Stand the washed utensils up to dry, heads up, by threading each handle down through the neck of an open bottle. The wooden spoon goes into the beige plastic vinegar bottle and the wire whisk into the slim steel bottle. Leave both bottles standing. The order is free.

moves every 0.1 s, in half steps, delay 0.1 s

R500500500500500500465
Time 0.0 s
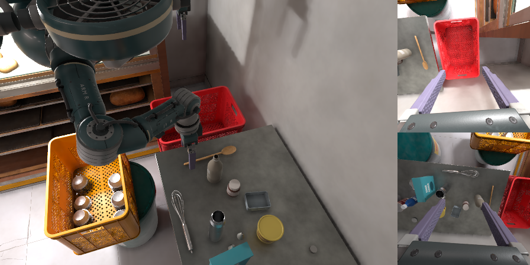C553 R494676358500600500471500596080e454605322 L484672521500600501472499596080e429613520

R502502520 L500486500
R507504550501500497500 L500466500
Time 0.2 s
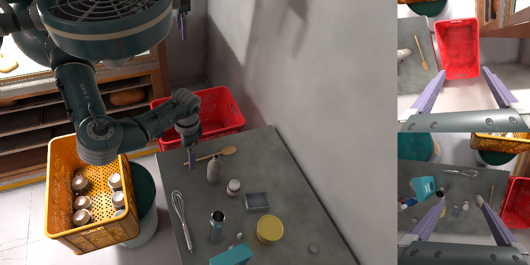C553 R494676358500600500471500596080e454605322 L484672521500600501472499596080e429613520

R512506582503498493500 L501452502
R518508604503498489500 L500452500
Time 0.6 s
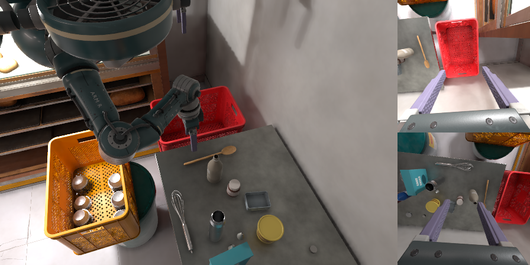C553 R497678376505600501470500595055e459618329 L484663521500600501471499596080e429610521

R543508621507498481500
R549510620506498480500
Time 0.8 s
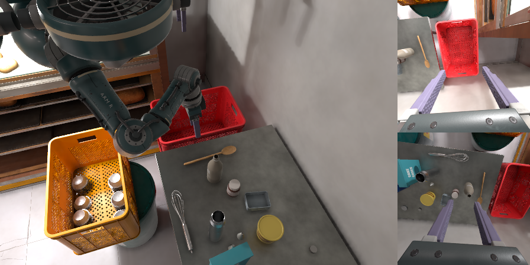C553 R501679388511599503470500595045e463625338 L484662521500600501471499596080e429609521

R557510617508496479500
R562510614508496479500
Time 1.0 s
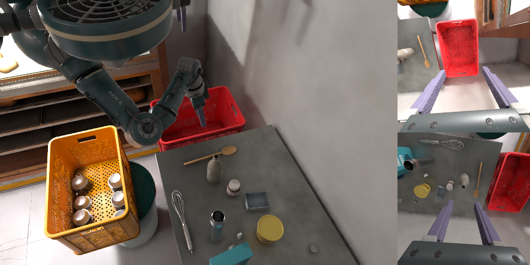C553 R507680401518598505469501595045e468630348 L484662521500600501471499596080e429609521

R567510611508496479500
R571510609507498481500
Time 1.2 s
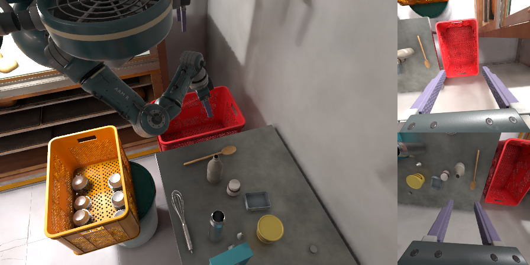C553 R513681413525596508468500595045e471633357 L484662521500600501471499596080e429609521

R570510600507498484500
R567510591505498490500
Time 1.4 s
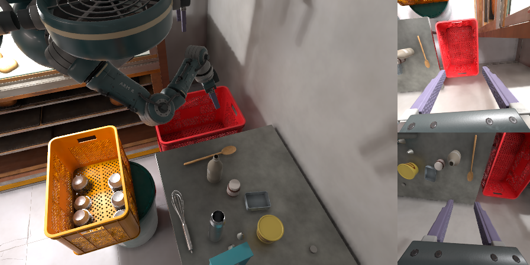C553 R521682424531595510467500594045e474633367 L484662521500600501471499596080e429609521

R556508574503498493500
R547508558
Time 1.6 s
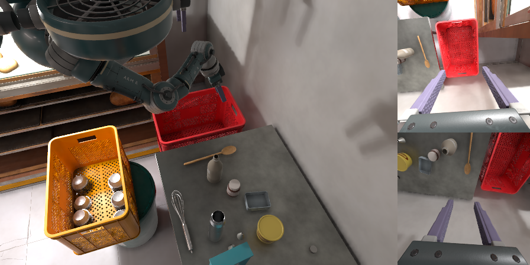C553 R527682433533594512466500594045e476631377 L484662521500600501472499596080e429609521

R532506537
R514504515
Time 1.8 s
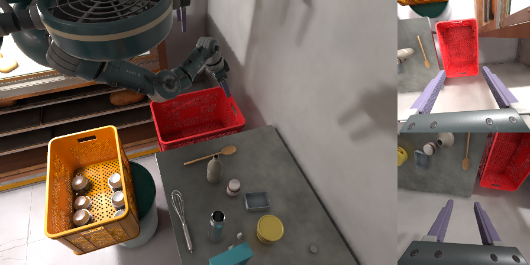C553 R531683438534593512466501594045e477628385 L484662521500600501472499596080e429609521

hold
hold
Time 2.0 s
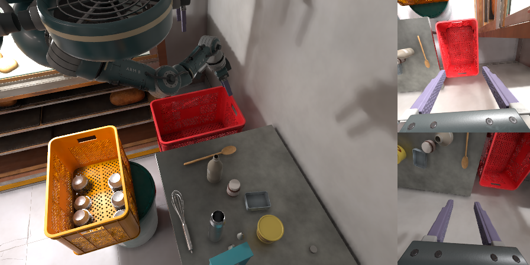C553 R532683439534593512466500594045e478627388 L484662521500600501472499596080e429609521

hold
hold
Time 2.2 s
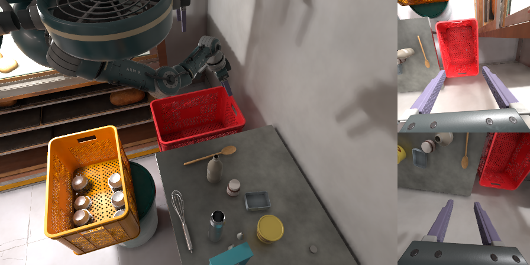C553 R532683439534593512466500594045e477627388 L484662521500600501472499596080e429609521

E501497
E504479
E510449
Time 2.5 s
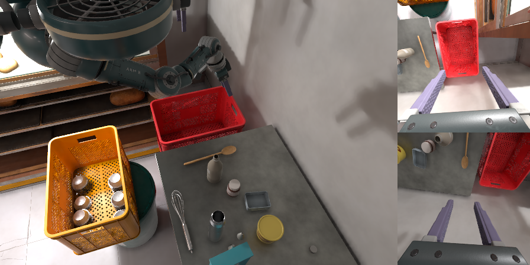C553 R532683439534593512466500594045e477627388 L484662521500600501472499596080e429609521

E515421
E517409
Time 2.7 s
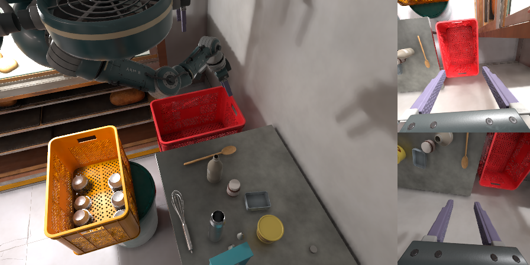C553 R532683439534593512466500594045e477627388 L484662521500600501472499596080e429609521

E515421
E510449
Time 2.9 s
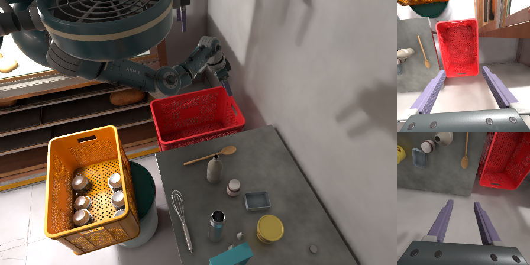C553 R532683439534593512466500594045e477627388 L484662521500600501472499596080e429609521

hold
hold
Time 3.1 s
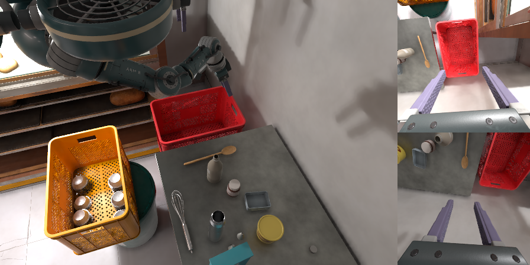C553 R532683439534593512466500594045e477627388 L484662521500600501472499596080e429609521

hold
hold
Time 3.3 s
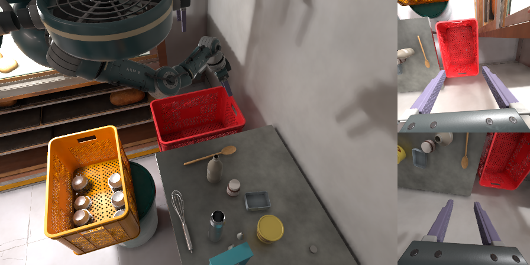C553 R532683439534593512466500594045e477627388 L484662521500600501472499596080e429609521

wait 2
L500502500
R500504500 L500506500
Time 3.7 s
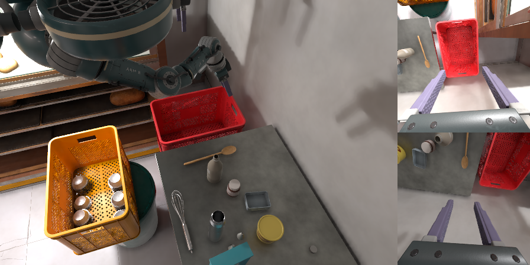C553 R532683439534593512466500594045e477627388 L484662521500600501472499596080e429609521

R500512500e502508499 L500510500e500510500
R500518500e502516499 L500518500e500518500
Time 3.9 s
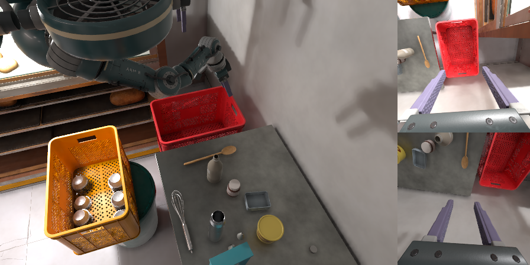C553 R532684439534593512466500594045e477627388 L484663521500600501472499596080e429609521

R500524500e502526499 L500524500e500526500
R500530500e502532499 L500530500e500532500
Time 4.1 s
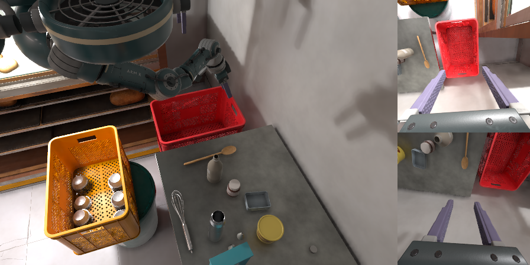C553 R532686439534593512466500594045e478629388 L484665521500600501472499596080e429611521

R500538500e502538499 L500536500e500538500
R502542499e500542500 L500544500e500542500
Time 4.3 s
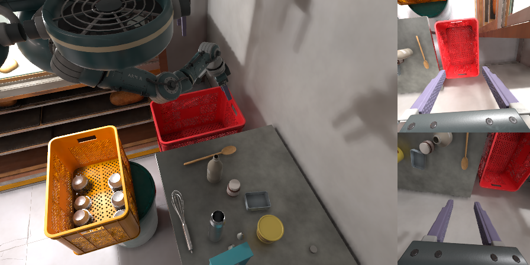C553 R532690439534593512466500594045e478632388 L484668521500600501472499596080e429614521

R500548500e499544503 L500550500e498544501
R500552500e497544504 L500552500e498546501
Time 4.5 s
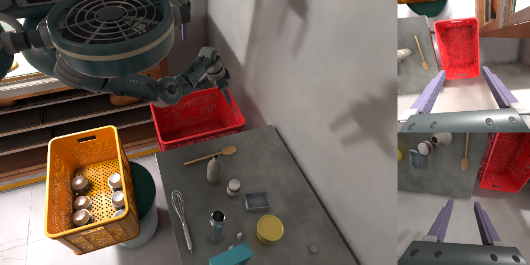C553 R532694439534593512466500594045e478636388 L484673521500600501472499596080e429618521

R500550500e498544501 L500548500e500546500
R500546500e500544500 L500546500e500544500
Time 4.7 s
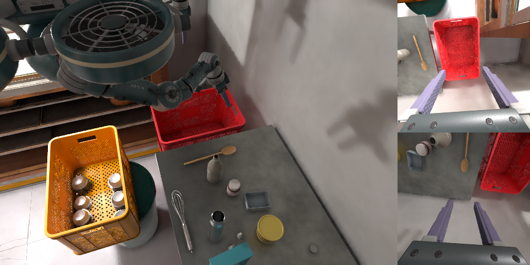C553 R532700439534593512466500594045e477641388 L484679521500600501472499596080e429623521

R500542500e500544500 L500544500e500544500
R500542500e500544500 L498542501e500544500
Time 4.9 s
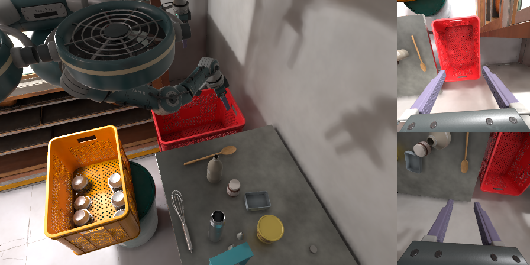C553 R532705439534593512466500594045e477645388 L484684521500600501472499596080e429628521

R500542500e500544500 L500542500e500544500
R500544500e500542500 L500544500e500542500
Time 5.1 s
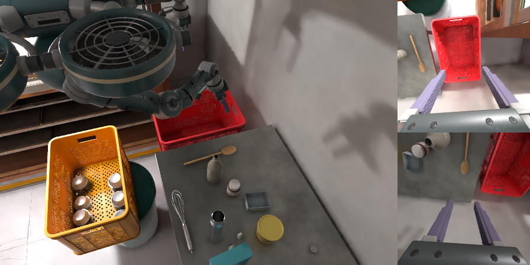C553 R532709439534593512466500594045e477650388 L484688521500600501472499596080e429632521

R500542500e500540500 L500542500e500540500
R500540500e500540500 L500540500e500540500
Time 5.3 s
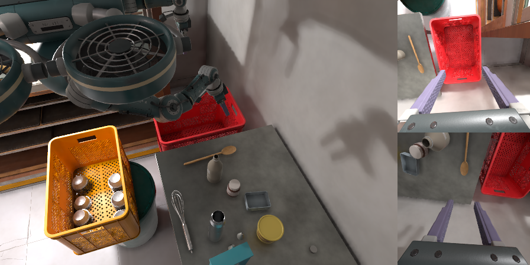C553 R532714439534593512466500594045e477655388 L484692521500600501472499596080e429637521

R500538500e500542500 L500538500e500540500
R500538500e500542500 L500538500e500540500
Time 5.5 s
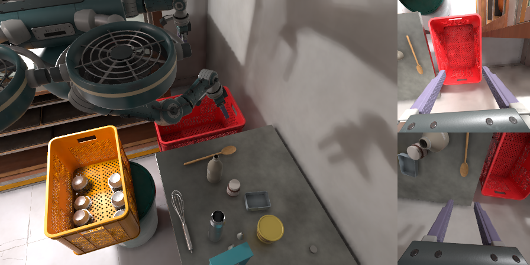C553 R532718439534593512466500594045e477659388 L484697521500600501472499596080e429641521

R500540500e500542500 L500540500e500542500
R500544500e500542500 L500544500e500544500
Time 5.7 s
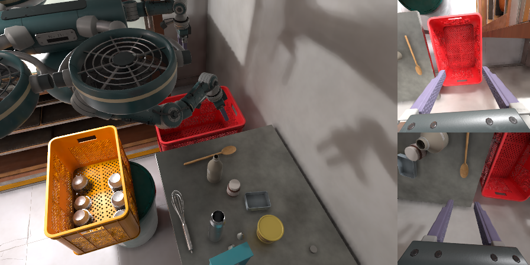C553 R532722439534593512466500594045e477663388 L484701521500600501472499596080e429645521

R500544500e500542500 L500544500e500542500
R500544500e500542500 L500544500e500542500
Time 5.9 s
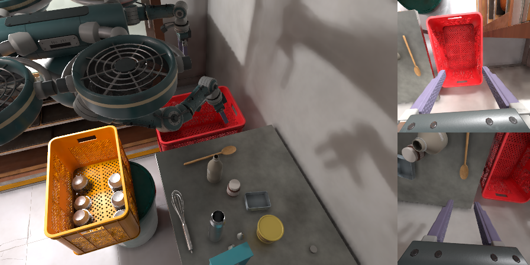C553 R532726439534593512466500594045e477667388 L484705521500600501472499596080e429650521

R500542500e500542500 L500540500e500542500
R500542500e500542500 L500542500e500542500
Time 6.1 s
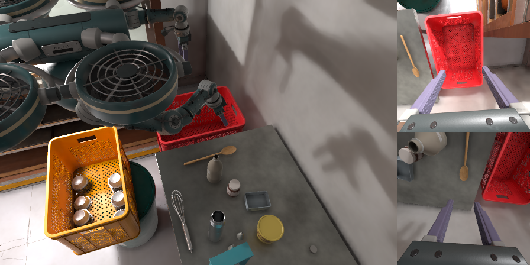C553 R532731439534593512466500594045e477672388 L484710521500600501472499596080e429654521

R500540500e500542500 L500542500e500542500
R500540500e500542500 L500542500e500542500
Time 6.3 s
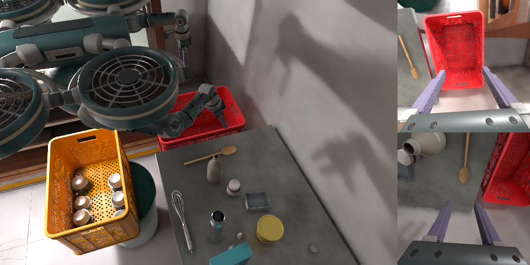C553 R532735439534593512466500594045e477676388 L484714521500600501472499596080e429658521

R500542500e500542500 L500540500e500542500
R500542500e500542500 L500540500e500542500
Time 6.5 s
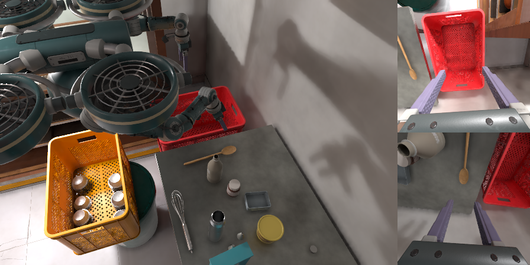C553 R532739439534593512466500594045e477680388 L484718521500600501472499596080e429663521

R500540500e502540499 L500540500e500540500
R500540500e502540499 L500540500e500540500
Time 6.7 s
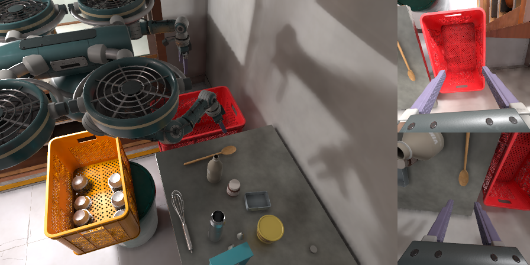C553 R532744439534593512466500594045e477685388 L484722521500600501472499596080e429667521

R500542500e500542500 L500544500e500542500
R500542500e500544500 L500544500e500542500
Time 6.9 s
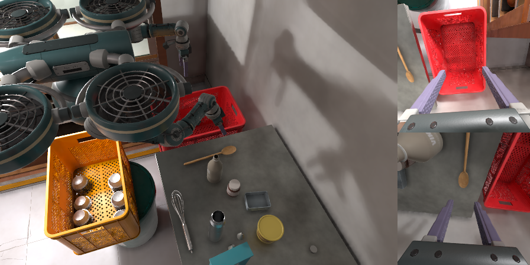C553 R532749439534593512466500594045e477691388 L484728521500600501472499596080e429673521

R500544500e500544500 L500544500e500544500
R500544500e500544500 L500542500e500544500
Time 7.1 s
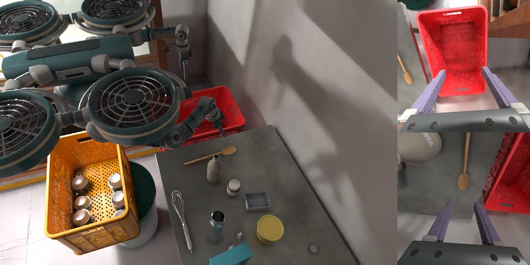C553 R532752439534593512466500594045e477693388 L484731521500600501472499596080e429676521

R500544500e500542500 L500544500e500544500
R500544500e500542500 L500544500e500544500
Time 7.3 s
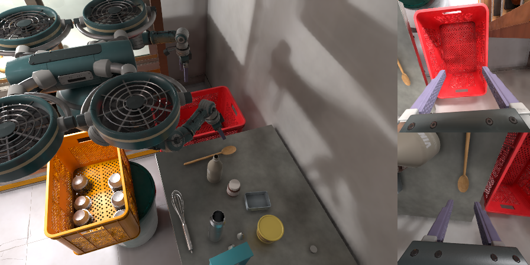C553 R532757439534593512466500594045e477698388 L484736521500600501472499596080e429680521

R500542500e500542500 L500542500e500542500
R500540500e500542500 L500540500e500540500
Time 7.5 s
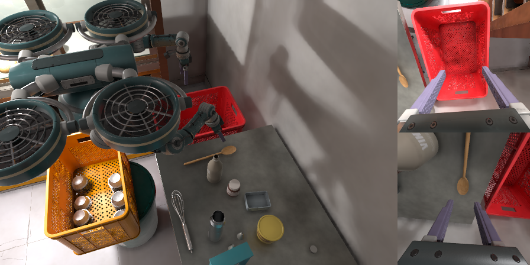C553 R532762439534593512466500594045e477702388 L484740521500600501472499596080e429685521

R500540500e500542500 L500540500e500542500
R500542500e500542500 L500542500e500542500
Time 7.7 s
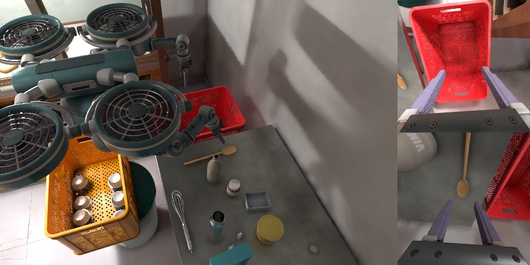C553 R532766439534593512466500594045e477707388 L484745521500600501472499596080e429689521

R500542500e500542500 L500544500e500542500
R500542500e500542500 L500542500e500542500
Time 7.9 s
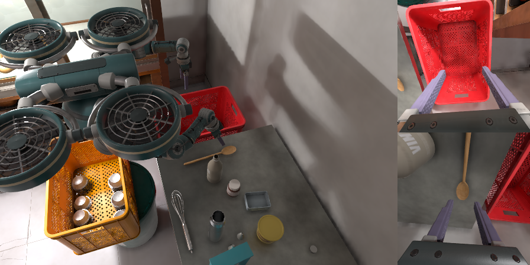C553 R532770439534593512466500594045e477711388 L484749521500600501472499596080e429693521

R500540500e500542500 L500540500e500542500
R500540500e500542500 L500540500e500542500
